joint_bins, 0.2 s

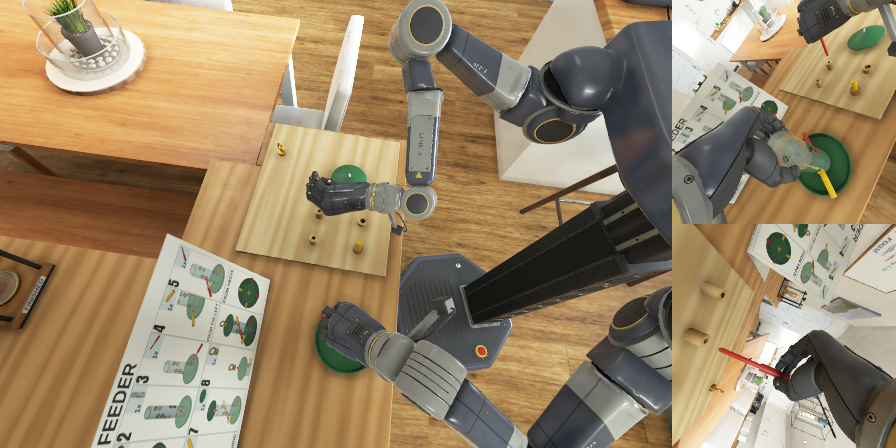R joints 20 104 -125 111 25 -93 53, 541 -194 179, 47 -81 -34, 87 50 0, 8, tips 15 32 124, 21 56 126, 4 56 125, -13 49 121, -27 51 109. L joints 39 60 -52 101 63 -91 -4, 502 132 184, 0 0 -100, -70 71 0, 51, tips 15 -12 124, 21 -79 125, 4 -79 125, -12 -73 122, -28 -74 109. Torso joints 572. Base. Camera 560 207 829, -7 -42 -91, -99 10 3

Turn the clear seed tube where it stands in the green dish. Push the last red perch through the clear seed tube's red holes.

128 128 128 128 128 128 128 0 129 127 128 128 128 128 128 128 128 128 128 128 128 128 128 123 125 122 146 88 119 193 97 128 128 128 128 128 128 128 128 128 128 128 128 128 128 128 128 128 128 128
